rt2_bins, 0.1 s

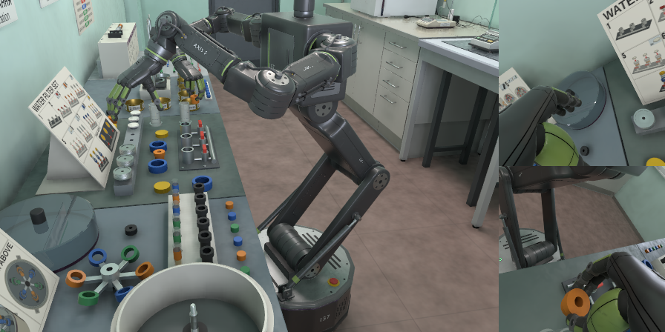R 273 -347 900, -1 1 -100, -40 92 2, 28, tips 15 24 124, 24 67 125, 6 67 125, -10 41 57, -21 41 52. L 579 120 1045, 0 0 -100, -100 0 0, 96, tips 15 12 123, 21 -106 124, 4 -106 125, -13 -107 122, -28 -104 102. Base. Camera 749 1128 1409, -38 -79 -47, -90 43 1

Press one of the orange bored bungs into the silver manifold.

0 140 143 126 127 128 102 218 128 128 128 128 128 128 128 128 128 128 129 127 128 128 128 128 128 128 128 128 128 0 128 128 128 128 128 128 128 128 128 128 128 128 128 128 128 128 128 128
